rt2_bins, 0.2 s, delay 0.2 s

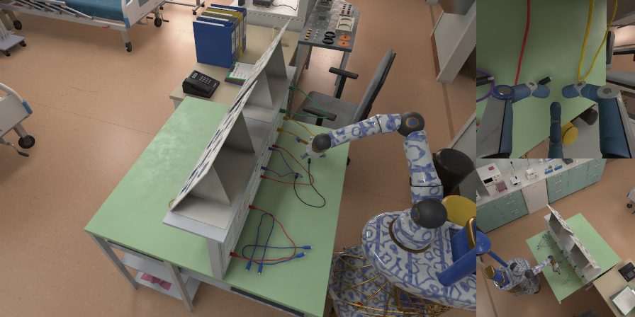R 521 -297 92, 13 -53 -84, -66 -68 33, 22, tips 0 -19 133, 17 10 133, -17 10 132. Base. Camera 537 767 1185, 22 -62 -75, -94 -33 0

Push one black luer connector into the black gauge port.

0 128 129 109 135 126 113 215 128 128 128 128 128 128 128 128 128 128 128 128
